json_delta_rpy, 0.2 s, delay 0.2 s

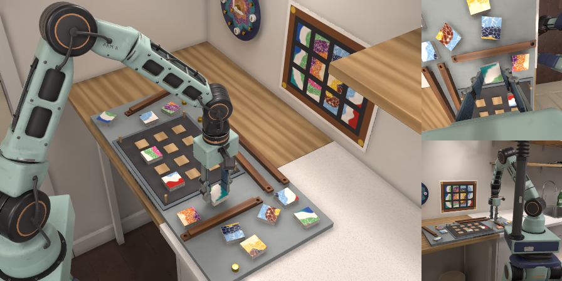R 459 182 78, 1 0 -100, -88 -48 -1, 47. Base. Camera 324 -676 1000, 11 75 -65, 99 -14 0

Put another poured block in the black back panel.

{"arm": {"position": {"x": -20.3, "y": 29.0, "z": 2.2}, "rotation": {"roll": 0.0, "pitch": 0.1, "yaw": 19.5}, "grip": 0.30}}
